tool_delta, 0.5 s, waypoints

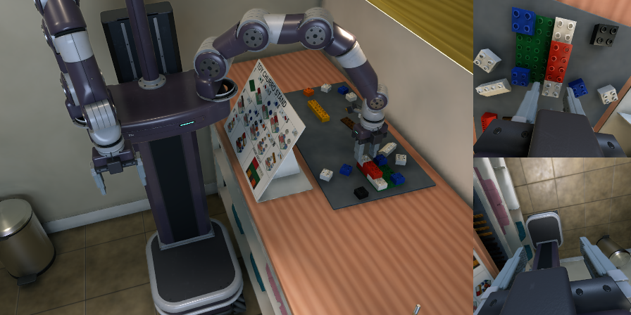R -342 751 765, 0 100 0, -96 0 -27, 94. L 365 904 1010, 0 100 0, -94 0 -33, 43. Base. Camera 975, -4 66 75, 100 6 0

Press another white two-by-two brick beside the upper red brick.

R500501500500500500500 L499520482500501461500 B500500500
